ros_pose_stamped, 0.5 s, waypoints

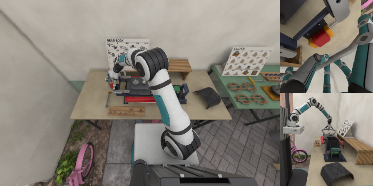R 581 456 238, 0 50 -87, 1 87 50, 25, tips 0 -1 144, 108 -36 132, 16 26 145, -16 26 145, -108 -35 132. Base. Head 0 57. Camera 13 189 906, 54 0 -84, 0 -100 0
pose: {position: {x: 0.5813, y: 0.4555, z: 0.2383}, orientation: {x: 0.003, y: 0.966, z: 0.258, w: 0.002}}
gripper: {position: 0.0253}
thumb: {thumb_x: 0.0000, thumb_y: -0.0008, thumb_z: 0.1443}
index: {index_x: 0.1085, index_y: -0.0362, index_z: 0.1319}
middle: {middle_x: 0.0156, middle_y: 0.0262, middle_z: 0.1453}
ring: {ring_x: -0.0157, ring_y: 0.0263, ring_z: 0.1453}
little: {little_x: -0.1076, little_y: -0.0354, little_z: 0.1324}
base: {forward: 0.0000, left: 0.0000, turn_left: 0.000}
head: {pan: 0.001, tilt: 0.996}

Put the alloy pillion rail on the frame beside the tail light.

pose: {position: {x: 0.5818, y: 0.4549, z: 0.2329}, orientation: {x: 0.003, y: 0.967, z: 0.254, w: 0.002}}
gripper: {position: 0.0102}
thumb: {thumb_x: 0.0000, thumb_y: 0.0248, thumb_z: 0.1224}
index: {index_x: 0.1164, index_y: -0.0295, index_z: 0.1268}
middle: {middle_x: 0.0066, middle_y: 0.0008, middle_z: 0.1322}
ring: {ring_x: -0.0068, ring_y: 0.0017, ring_z: 0.1331}
little: {little_x: -0.1148, little_y: -0.0283, little_z: 0.1282}
base: {forward: 0.0001, left: 0.0000, turn_left: 0.000}
